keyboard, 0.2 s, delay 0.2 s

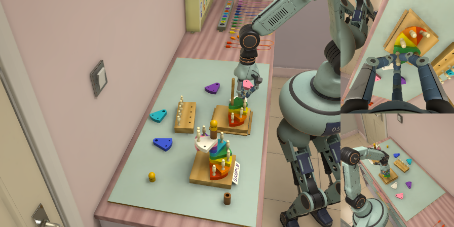R 245 846 1174, -1 100 -2, -99 -1 17, 5, tips 0 -10 146, 11 6 145, -8 4 146. Base. Camera 978, -4 62 79, 100 7 0

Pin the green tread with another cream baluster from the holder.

> f2 x5
